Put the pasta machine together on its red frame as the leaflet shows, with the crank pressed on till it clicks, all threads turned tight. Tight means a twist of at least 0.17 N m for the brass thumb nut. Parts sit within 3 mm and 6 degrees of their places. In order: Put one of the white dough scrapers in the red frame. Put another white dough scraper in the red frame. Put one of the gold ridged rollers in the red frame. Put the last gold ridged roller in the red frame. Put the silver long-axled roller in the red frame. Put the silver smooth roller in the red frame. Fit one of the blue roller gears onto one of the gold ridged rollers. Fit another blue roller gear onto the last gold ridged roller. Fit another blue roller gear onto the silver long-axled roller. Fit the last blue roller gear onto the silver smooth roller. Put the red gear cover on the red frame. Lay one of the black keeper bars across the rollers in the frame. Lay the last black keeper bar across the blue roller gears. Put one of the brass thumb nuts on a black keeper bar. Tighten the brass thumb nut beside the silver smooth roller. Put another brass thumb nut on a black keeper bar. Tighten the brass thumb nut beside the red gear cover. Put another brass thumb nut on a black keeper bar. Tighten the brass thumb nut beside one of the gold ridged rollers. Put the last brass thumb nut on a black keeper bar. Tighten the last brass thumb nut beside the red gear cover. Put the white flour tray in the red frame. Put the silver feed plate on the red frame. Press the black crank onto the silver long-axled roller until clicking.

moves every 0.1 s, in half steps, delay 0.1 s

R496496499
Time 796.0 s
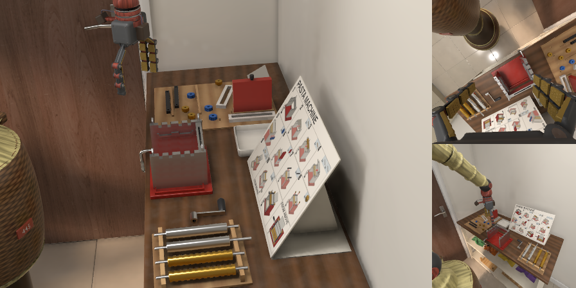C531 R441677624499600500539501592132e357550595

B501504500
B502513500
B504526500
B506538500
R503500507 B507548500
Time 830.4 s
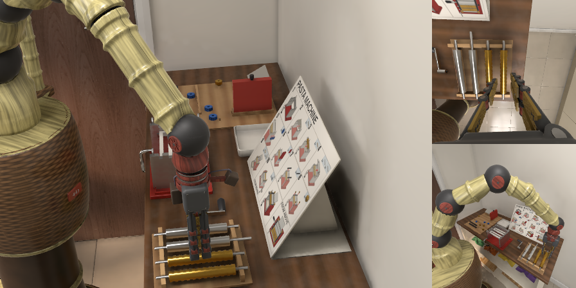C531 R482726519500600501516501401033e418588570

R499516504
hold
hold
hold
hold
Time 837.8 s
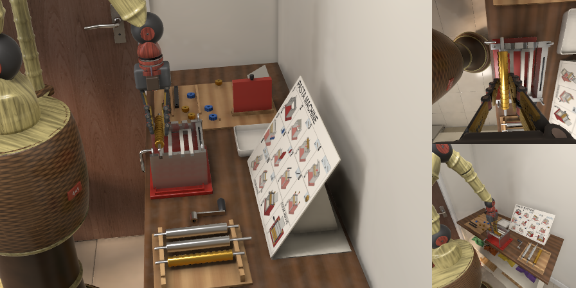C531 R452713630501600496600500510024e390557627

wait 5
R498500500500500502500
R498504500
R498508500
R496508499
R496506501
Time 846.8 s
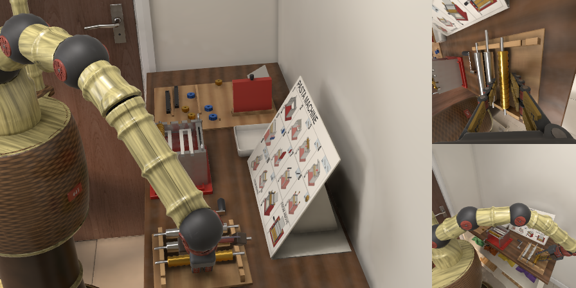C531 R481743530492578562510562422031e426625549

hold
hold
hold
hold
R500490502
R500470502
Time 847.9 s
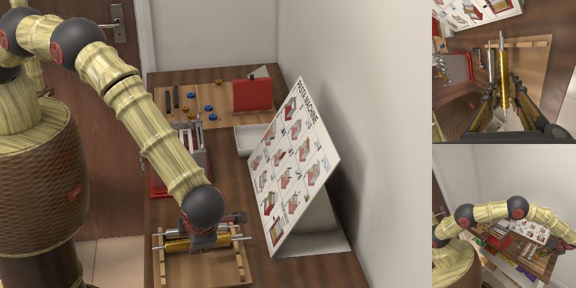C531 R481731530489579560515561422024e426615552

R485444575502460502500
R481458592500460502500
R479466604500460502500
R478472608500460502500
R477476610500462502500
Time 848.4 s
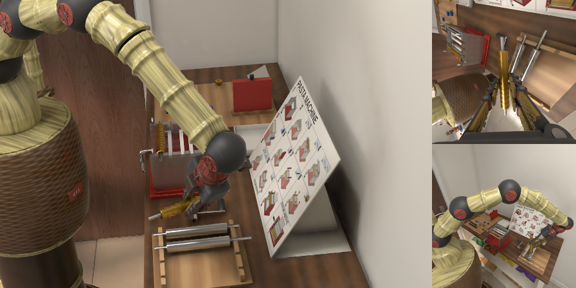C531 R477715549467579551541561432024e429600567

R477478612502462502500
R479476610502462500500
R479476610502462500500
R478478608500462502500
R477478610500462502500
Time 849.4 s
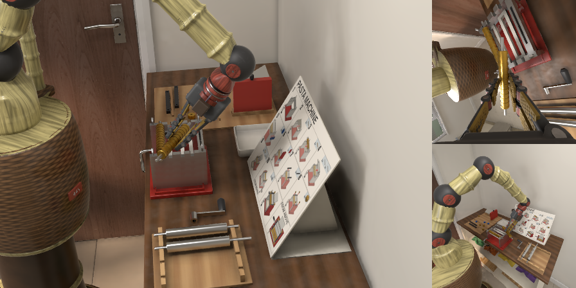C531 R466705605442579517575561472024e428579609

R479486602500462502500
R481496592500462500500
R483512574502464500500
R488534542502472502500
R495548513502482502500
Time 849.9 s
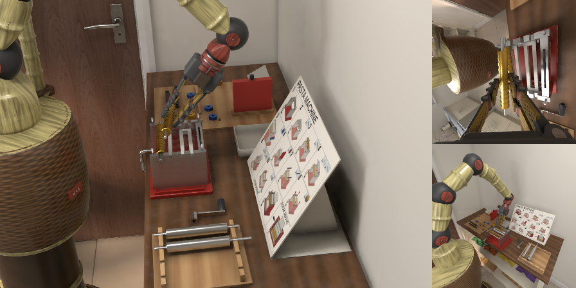C531 R462704629439579495579561499024e427576628

R498542498
R499522496500498498500
hold
R496496501
hold
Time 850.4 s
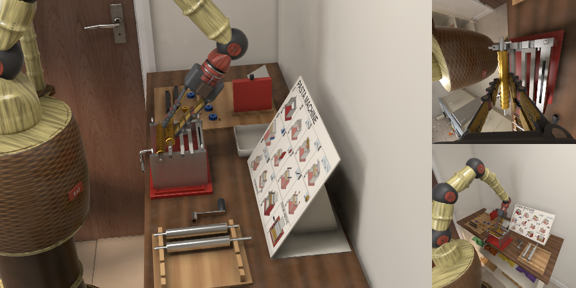C531 R461713631439578490578562506024e430581631

hold
hold
hold
R497494497
R495496495
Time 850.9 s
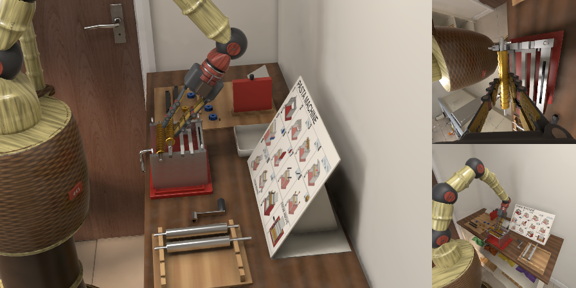C531 R461713631439578490578562506024e431581631

hold
hold
hold
hold
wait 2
R498500498502502500500
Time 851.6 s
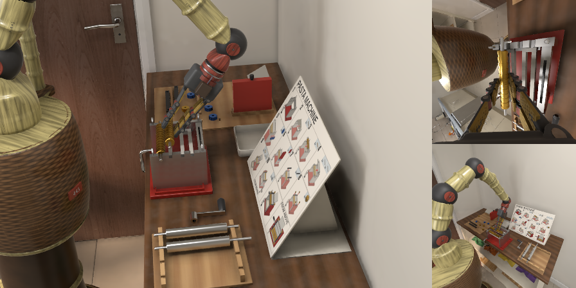C531 R461713631439579490578562506024e430581631

R497508497
R496510499502502500500
R498508502
R499504504
R497504503
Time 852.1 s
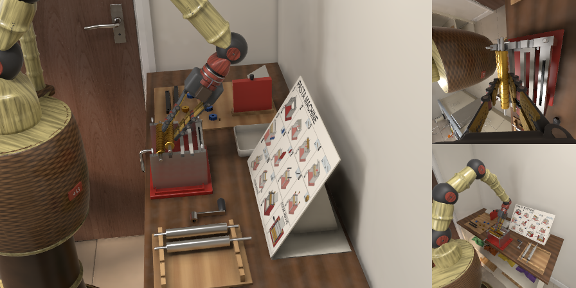C531 R461715631438578492578562505024e432582630

R498504502502500500500
R498504500504500501500
R498504498506500499500
R497506497506500499500
R497508497
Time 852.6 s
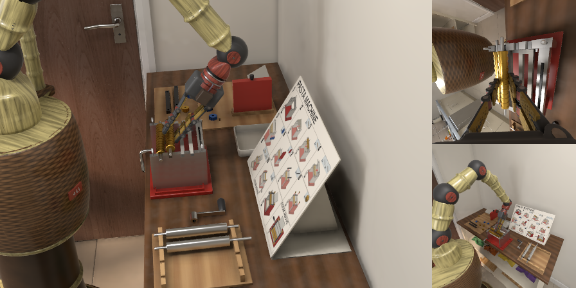C531 R461718631438579494578562507024e433584630

R497508497
R498506500
R498504500
hold
hold
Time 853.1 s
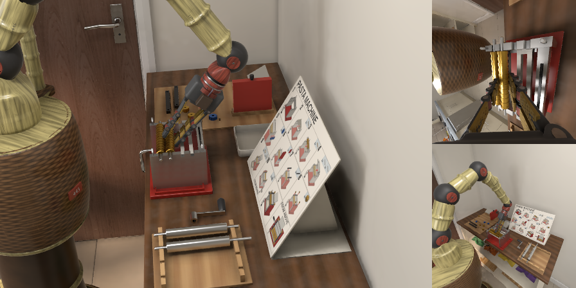C531 R461721631438578495578562508024e434585630

hold
R498496500500500500510
R498498500500500500508
hold
hold
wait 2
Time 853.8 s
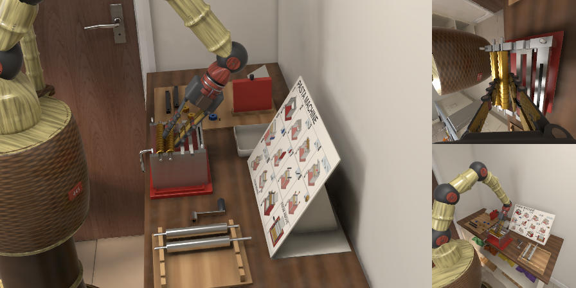C531 R461721631438578495578562508026e434585630

hold
hold
R506484499
R520462500500502500500
R525440497500512498500
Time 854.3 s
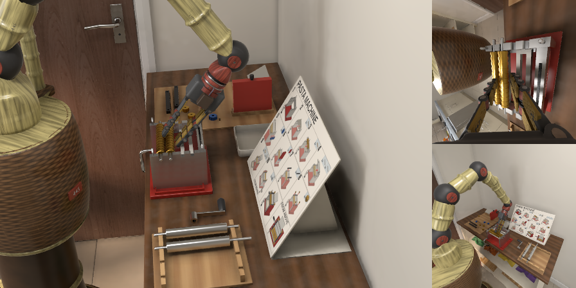C531 R462719631438579495578562508032e434585630

R515428489498524498500
R507438469498534498500
R506466446497540497500
R508494426497542497500
R511510414497540497500
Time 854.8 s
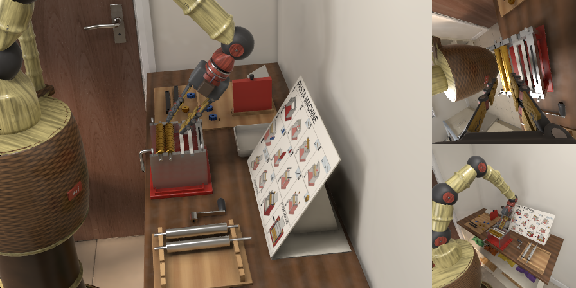C531 R467707624441580509579560486032e429579622

R510518408497540497500
R511522406497540497500
R511522406497540495500
R509524404495540495500
R511524404495540495500
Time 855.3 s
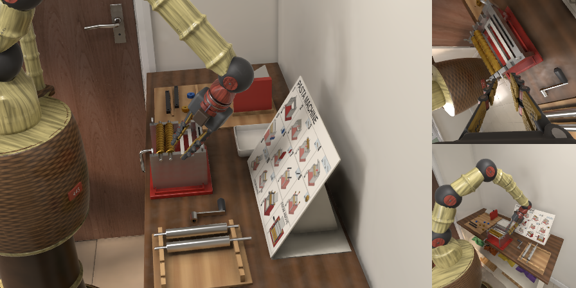C531 R470712600450582528570557457032e430582604

R511524404495540495500
R512524402495540495500
R512524402495540495500
R511524404495540497500
R513524405495540497500
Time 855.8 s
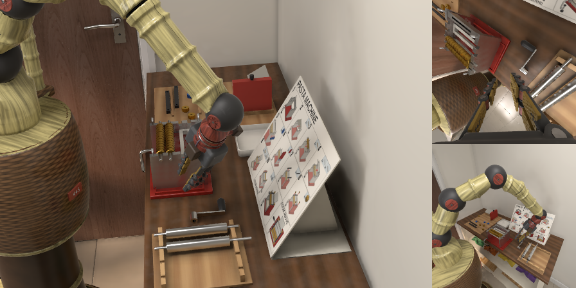C531 R474719575465585541551553433032e428589585

R514524403495540495500
R511524404495540495500
R511524404495540495500
R513524405495540495500
R511526414495536495500
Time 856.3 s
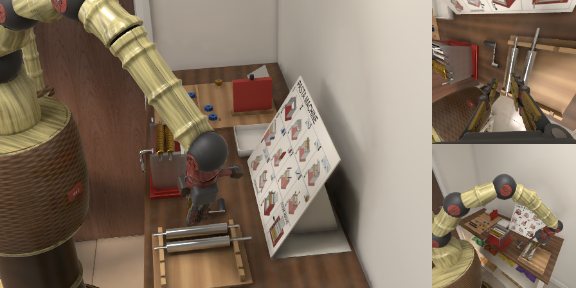C531 R478727550484587547525550417032e425597569

R509526434497530497500
R506524464497520497500
R502518492
R501510506
hold
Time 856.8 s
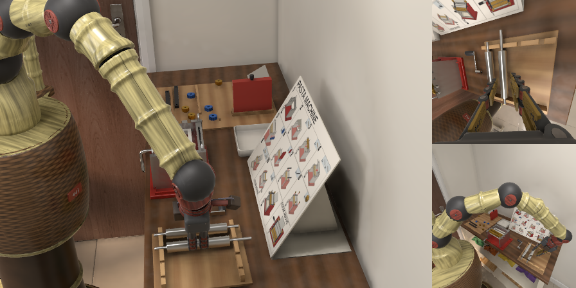C531 R480733538495588547510548413032e423603560

hold
R498496502
hold
hold
R499496504
R501496506
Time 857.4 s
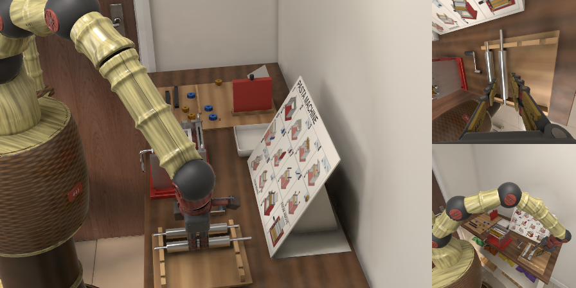C531 R480733538495588547510547412032e423603560

R500496508
hold
hold
hold
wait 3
R498514508500500500508
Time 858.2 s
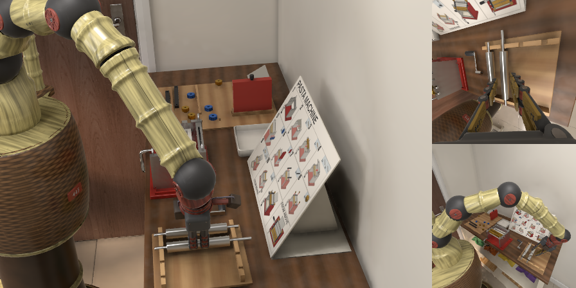C531 R480733539495588547510547412032e423603560

R496532516502498500500
R496538520
R498530518
R499518514
R495510511
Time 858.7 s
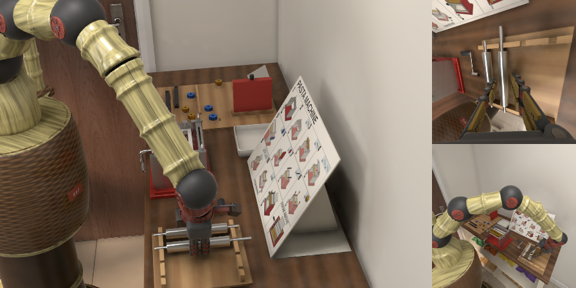C531 R480741542494588548511548413036e425607560

hold
hold
hold
R500498502500500500476
hold
hold
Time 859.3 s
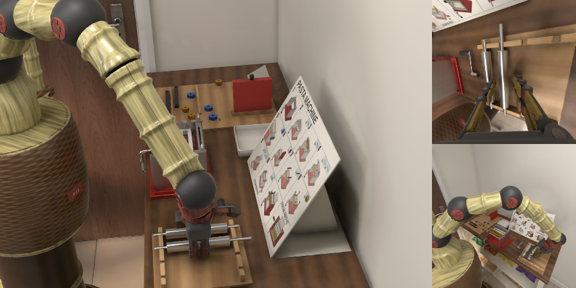C531 R480742543494588548511548413040e426608560

hold
hold
hold
hold
hold
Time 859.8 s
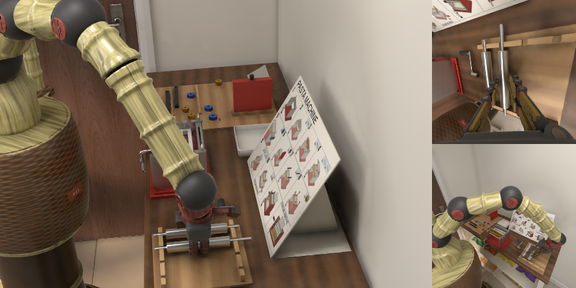C531 R480742543494588548511548413024e426608560

hold
R500496502500500500490
R500480502
R498454502
R498422502498490500500
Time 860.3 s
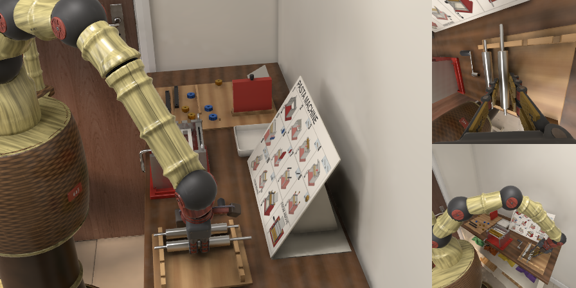C531 R480741543494587548510549413024e425607560

R498396502498476500500
R497386503500466502500
R496386507500460502500
R496396516500458502500
R495412532500458502500
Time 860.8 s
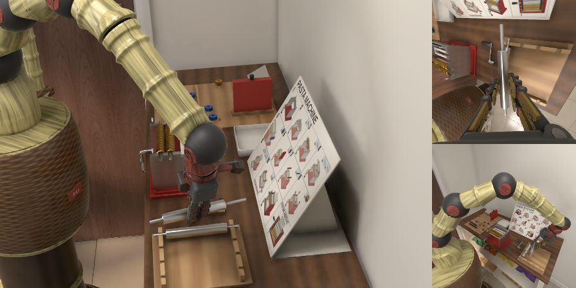C531 R479715544482588544532547418024e423595567

R492434552500458502500
R490454570500458502500
R487470585500458502500
R486486597500460502500
R486496606500460502500
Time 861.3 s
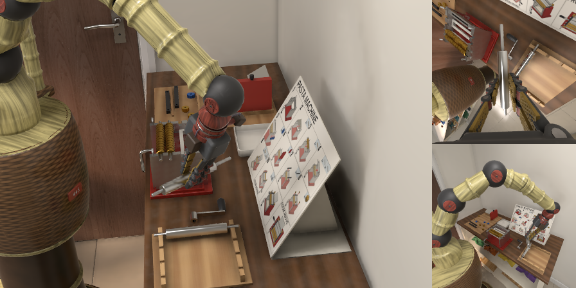C531 R477703559467588533559547434024e423584580

R486502610500460500500
R485504613502460500500
R485504613502460500500
R485504611500460502500
R486504610500460500500
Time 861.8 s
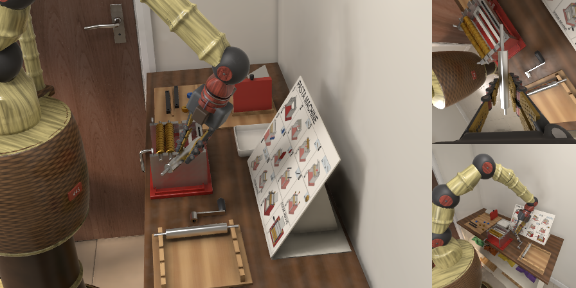C531 R474705588457588518579547459024e424577599

R485504611500460500500
R483506611502460500500
R483504611502460500500
R486504610502460500500
R486508597500464500500
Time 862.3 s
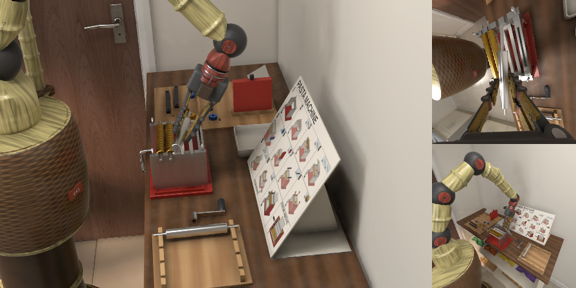C531 R471707614453588502587547487024e424574619

R488514579500472500500
R491518549502482500500
R496516520
R498508502
R498500498
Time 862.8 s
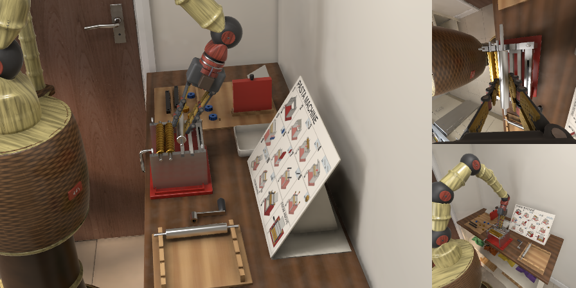C531 R468712632453588492588547507024e425576631

hold
hold
hold
Re516504500
R498496498
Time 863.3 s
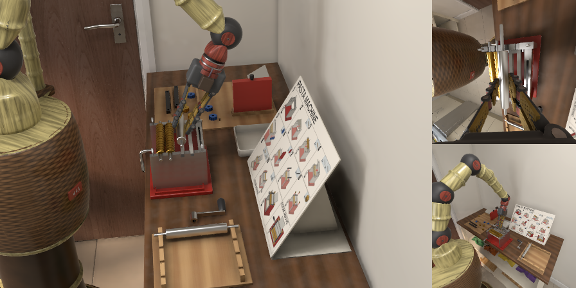C531 R468712632453588492588547507024e425576631

hold
hold
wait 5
R497496495
hold
hold
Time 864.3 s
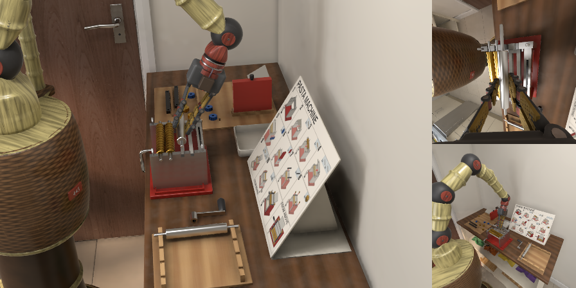C531 R468712632453588492588547506024e426576630

hold
hold
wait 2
R496502499
R496508499
R496512499500498500500
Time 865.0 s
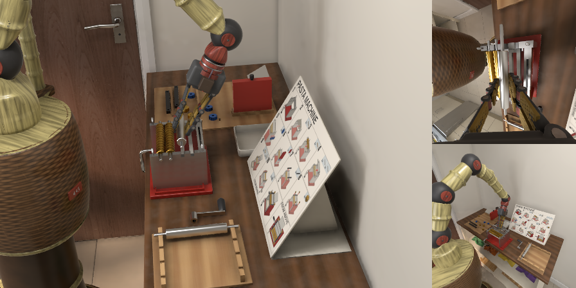C531 R468713632453588492588547506024e426576630

R498508500
R496506501
R495502503
R495502503502500500500
R498502500504500501500
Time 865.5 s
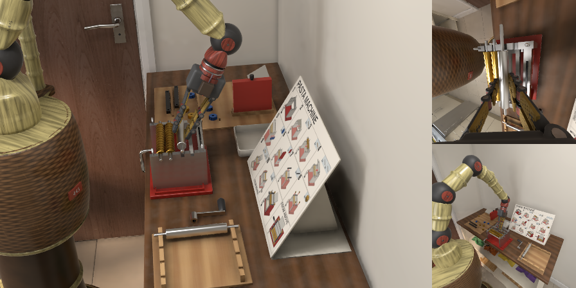C531 R468716632453588492588547507024e427578631

R498506498506500499500
R499508496506500499500
R497508497
R498506500
R498506500500500500500
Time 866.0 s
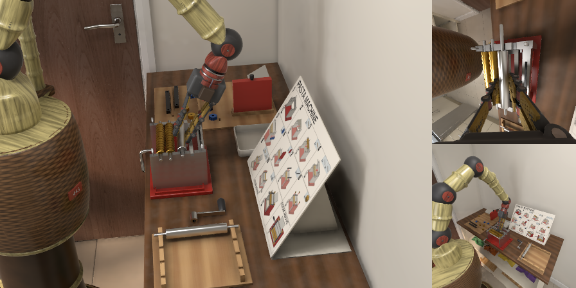C531 R468719632453588495588547509024e428579630

R498504500
hold
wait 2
R496496499500500500510
R496498499500500500508
hold
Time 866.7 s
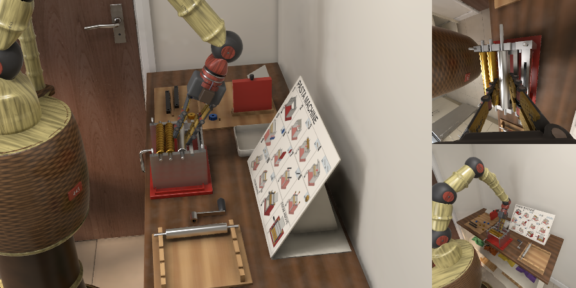C531 R468720632453588495588547509024e429580630

R498496500
hold
hold
R502484498
R515462499500502500500
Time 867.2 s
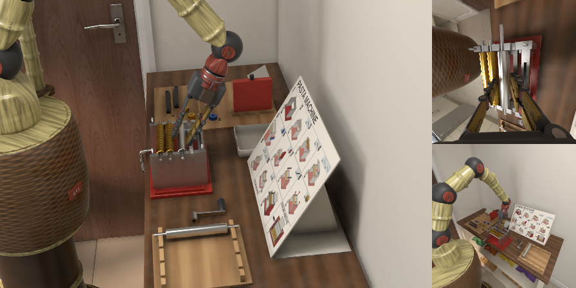C531 R468720632453588495588547509032e429580630

R518438500500510498500
R512422501499520496500
R503420495495530495500
R500434484495536495500
R499460467495538495500
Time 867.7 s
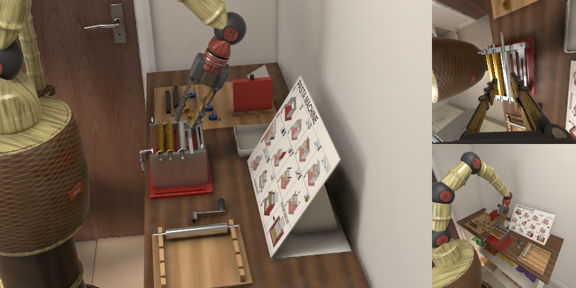C531 R472706632455589500589545497032e423573628

R501482451495538495500
R503500439495538495500
R503512433495538495500
R502518427495536495500
R503522423495536495500
